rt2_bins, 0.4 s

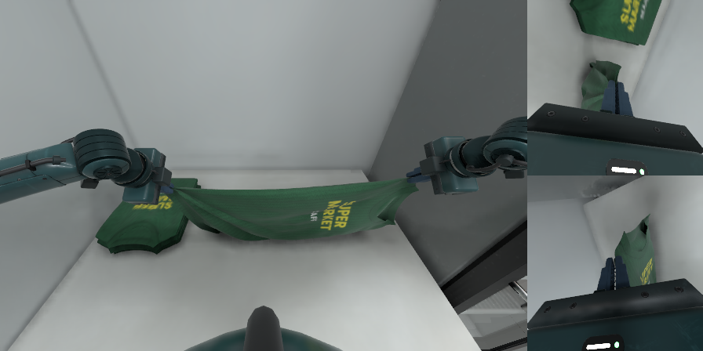R 499 -375 1126, 61 0 -79, -79 0 -61, 4. L 488 243 1100, 56 -1 -83, 83 0 56, 3. Base. Head 0 38. Camera 115 0 1433, 79 0 -62, 0 -100 0

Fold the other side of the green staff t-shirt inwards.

0 104 135 112 128 144 128 240 84 129 85 128 155 129 255 128 128 128 128 128
